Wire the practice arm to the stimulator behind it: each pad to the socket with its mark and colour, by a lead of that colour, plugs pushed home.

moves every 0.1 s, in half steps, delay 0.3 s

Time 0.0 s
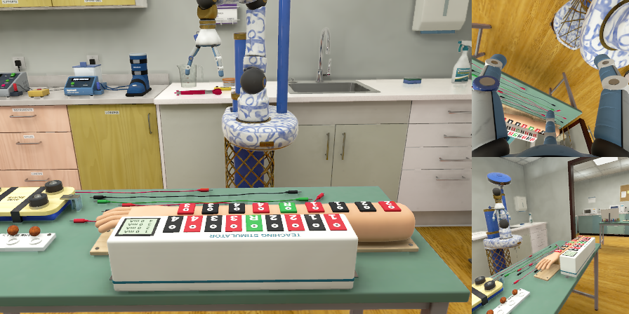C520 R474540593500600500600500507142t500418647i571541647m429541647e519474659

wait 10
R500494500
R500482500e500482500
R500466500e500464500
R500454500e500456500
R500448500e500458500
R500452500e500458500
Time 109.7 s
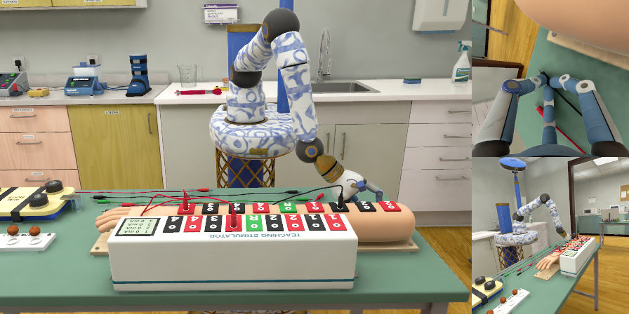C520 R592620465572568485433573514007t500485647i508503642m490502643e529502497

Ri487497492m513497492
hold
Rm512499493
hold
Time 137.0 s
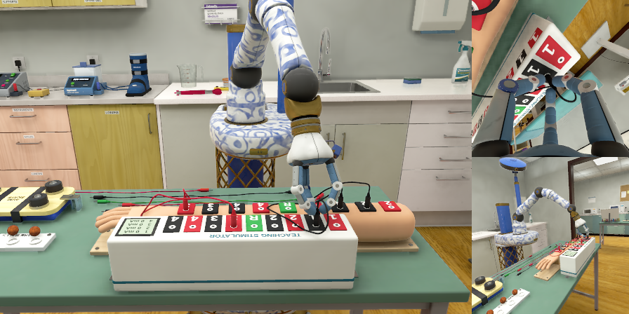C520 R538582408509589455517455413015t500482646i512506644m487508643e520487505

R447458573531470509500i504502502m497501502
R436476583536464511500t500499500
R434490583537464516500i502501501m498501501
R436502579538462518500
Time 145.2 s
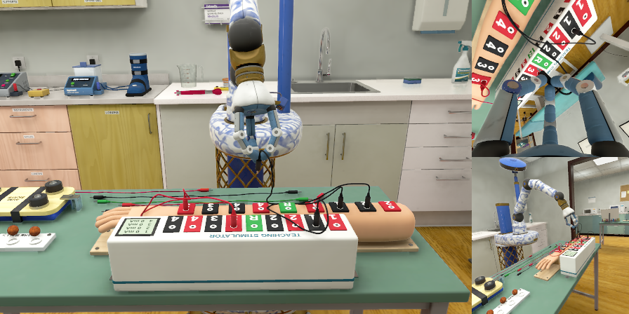C520 R512562417508585449513448416006t500485647i510504644m493503641e506471520

R511556481479504498500
R502550494
R502538501
R500526500
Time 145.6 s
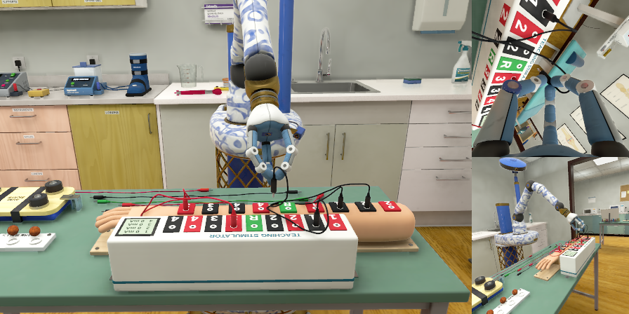C520 R517571406506567426505426433006t500485647i510504644m493503641e508477513

R500512500
hold
hold
hold
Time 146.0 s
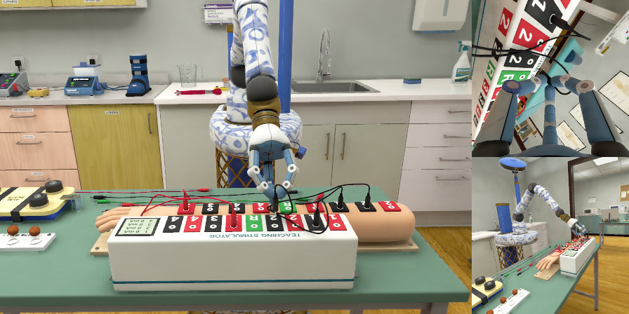C520 R517578406505566425505425435006t500485647i510504644m493503641e508479510

Rt500496500i487495492m512495492
hold
Ri488496493
Rt500498500i489499495m512498493
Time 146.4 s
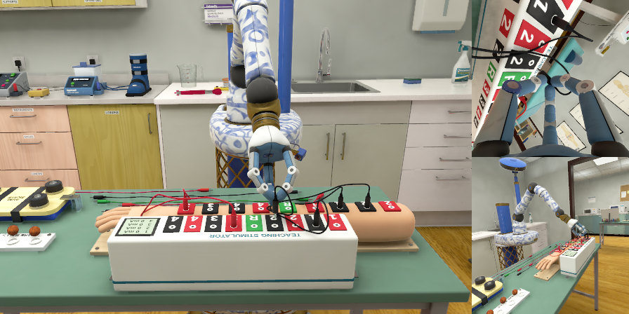C520 R517578406505566425505425435006t500483647i509502643m493501641e508479510

Rt500498500
hold
hold
hold
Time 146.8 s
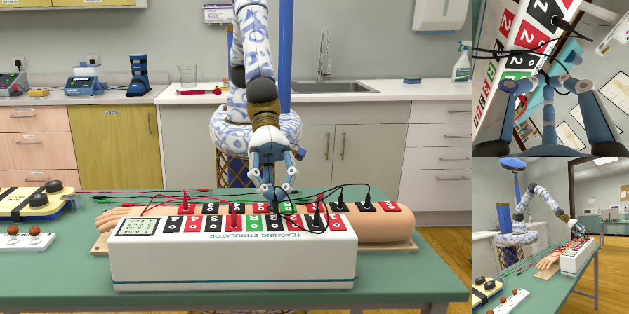C520 R517578406505566425505425435008t500480646i509501643m493500641e508479510

hold
R502508505t500501500
R503516508
R502516501
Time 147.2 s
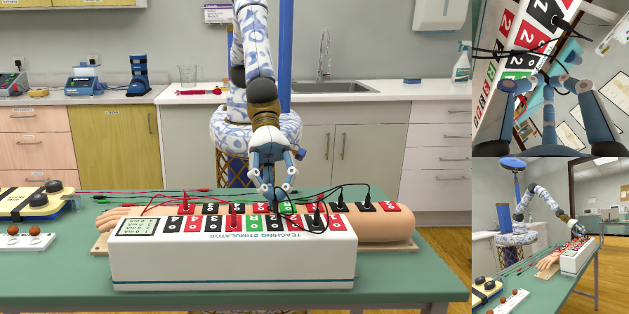C520 R517578406505566425505425435008t500480646i509501643m493500641e508479510

R498510495
R494508493
R496508494
R500510500
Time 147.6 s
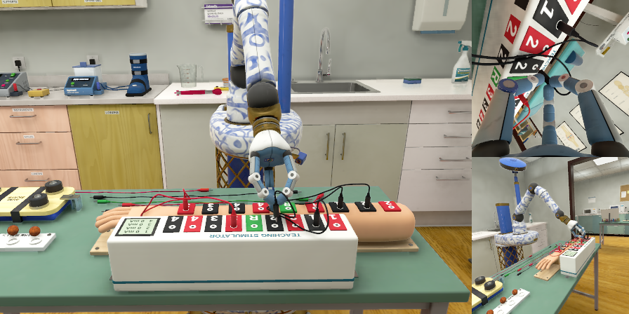C520 R518581406505566425505425435008t500480647i509501643m493500641e508481508

R504510506
hold
hold
hold
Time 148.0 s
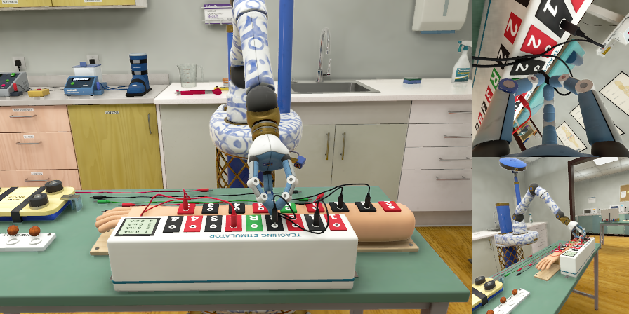C520 R517583406505566425505424435008t500480646i509501643m493501641e507482507

R500504500513500501500
R501508498525500502500
R502510496539500501500
R502510496547500503500
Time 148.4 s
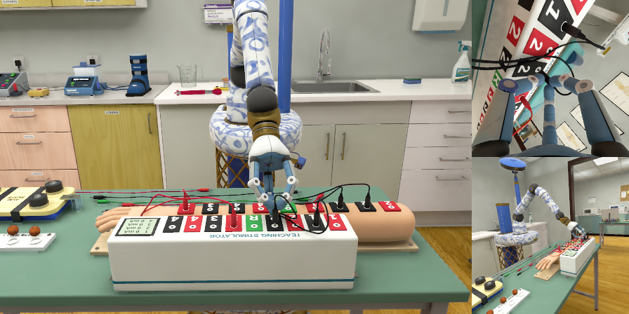C520 R517583406505568427505427432008t500480646i509501643m494501641e508482507

R501512498540500504500
R500514500527500503500
R500512500515500500500i488497494
Rm513494492
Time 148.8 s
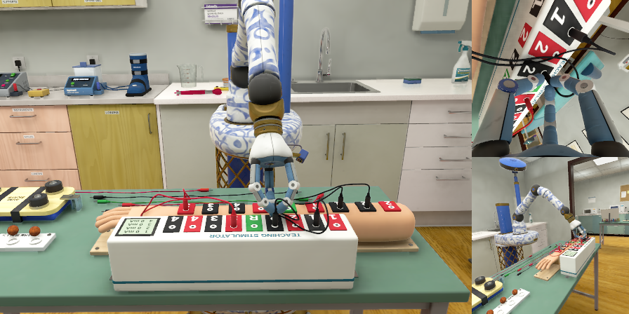C520 R518585406504586449506448415009t500480646i510503644m493503642e514485505

hold
hold
R502510501i509508503m488508506
R502506501i510509503m485509506
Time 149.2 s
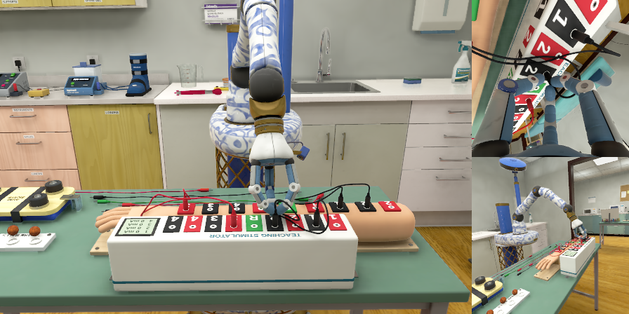C520 R517585406504588454506453412009t500480647i510504644m493504642e514487504

R503504499502500501500i512509504m484509507
R499496497i505503501m493504502
R498494499i500499500m501499500
R498492499i497498500m504498499
R499482502i498498500
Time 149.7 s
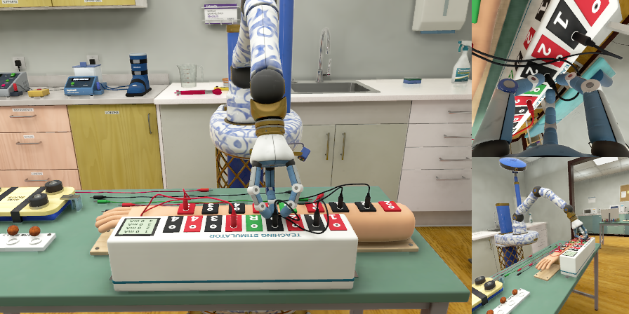C520 R518586406503589455506454411028t500480647i519512647m479512648e515487504

R499468508m502499499
R500450515502502501500
R505438524506508501500
R511444544518520499500
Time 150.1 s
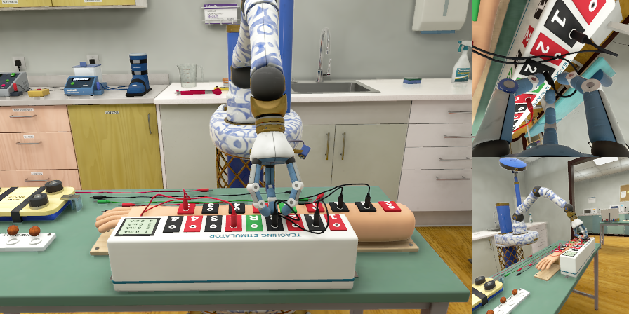C520 R518583407503589454506454411025t500480647i518510647m482511647e514485505

R518460564527534498500
R521478568531540498500
R521492568532540496500
R520500565534542493500
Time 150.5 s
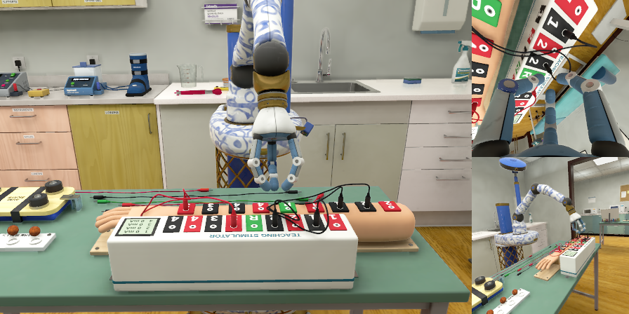C520 R519570417498593465493465407024t500480647i518510647m483510647e520478512

R520506565533542490500
R521512563532540487500
R520516561530542485500
R519522558529542482500
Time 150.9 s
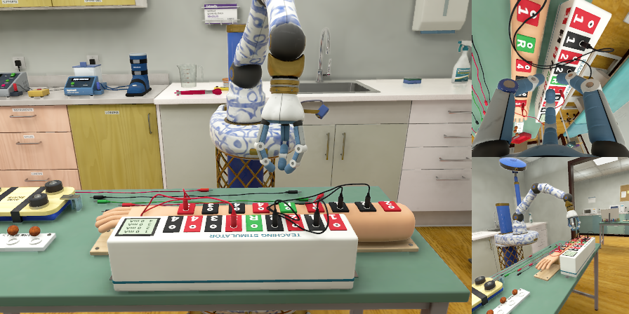C520 R524570432496599488463487408024t500480647i518510647m483510647e524478514

R519526558528540480500
R517528557527540479500
R518530555525542478500
R518534554522542475500
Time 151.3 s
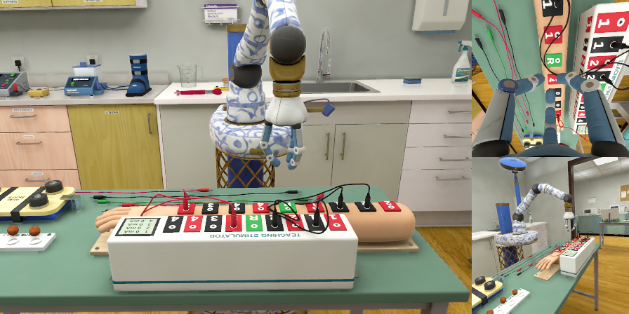C520 R528574443506600506440508421024t500480647i518510647m483510647e523479513

R518538554520540474500
R517542551518540473500
R518546549514540471500
R520550550513540469500
